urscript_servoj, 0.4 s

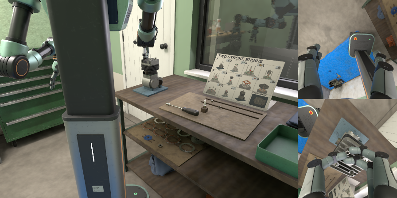R joints 40 -7 66 -6 -105 10, 634 -191 239, 0 0 -100, 99 -12 0, 0, tips 0 -9 129, 12 11 131, -12 -2 127. L joints -30 13 134 12 -102 99, 276 255 171, 0 0 -100, 0 -100 0, 126, tips 0 75 145, 12 -74 147, -12 -74 147. Torso joints 877. Base. Camera -784 -250 540, 92 3 -40, 2 -100 -2
servoj([0.7036, -0.1158, 1.1513, -0.0962, -1.8408, 0.1676]) # right
rq_move(255) # right
set_thumb([0.000, -0.009, 0.129]) # right
set_index([0.012, 0.011, 0.131]) # right
set_middle([-0.012, -0.002, 0.127]) # right
servoj([-0.5182, 0.2227, 2.3379, 0.2067, -1.7838, 1.7295]) # left
rq_move(0) # left
set_thumb([0.000, 0.075, 0.145]) # left
set_index([0.012, -0.074, 0.147]) # left
set_middle([-0.012, -0.074, 0.147]) # left
set_torso([0.877])
set_base([0.000, 0.000, 0.0000])

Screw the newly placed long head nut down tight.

servoj([0.6924, -0.1272, 1.1694, -0.1115, -1.8433, 1.1230]) # right
set_thumb([0.000, 0.008, 0.116]) # right
set_index([0.012, -0.009, 0.118]) # right
set_middle([-0.012, -0.009, 0.121]) # right
servoj([-0.5143, 0.2195, 2.3363, 0.2046, -1.7871, 1.7269]) # left
set_base([0.000, 0.000, 0.0002])
